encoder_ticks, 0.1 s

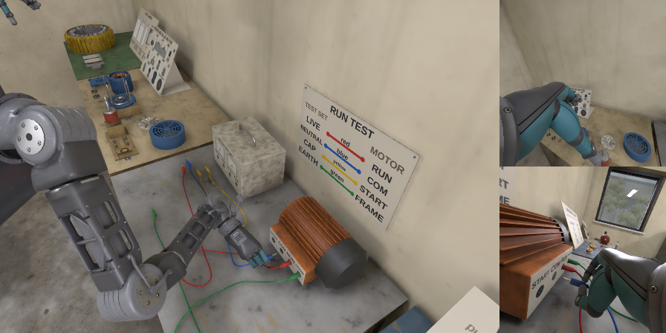R joints -31 28 11 105 -27 -105 138, 194 -612 37, 1 -53 -85, -69 -62 37, 1, tips 18 36 106, 19 58 108, 7 45 63, -10 43 55. L joints 53 47 -5 104 67 -90 33, 573 318 561, 20 -47 -86, -98 -2 -22, 96, tips 15 12 123, 21 -106 124, 4 -106 125, -13 -107 122. Torso joints 449. Base. Camera -310 -702 840, 73 20 -65, 26 -96 0
1690,2366,2174,3240,1744,857,3617,1,18,36,106,19,58,108,7,45,63,-10,43,55,2650,2577,1993,3233,2815,1020,2427,96,15,12,123,21,-106,124,4,-106,125,-13,-107,122,449,0,0,2048

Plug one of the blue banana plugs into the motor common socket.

1692,2370,2176,3238,1750,863,3610,0,18,41,103,19,53,105,7,45,63,-10,42,56,2650,2577,1993,3233,2815,1020,2427,96,15,12,123,21,-106,124,4,-106,125,-13,-107,122,449,0,0,2048
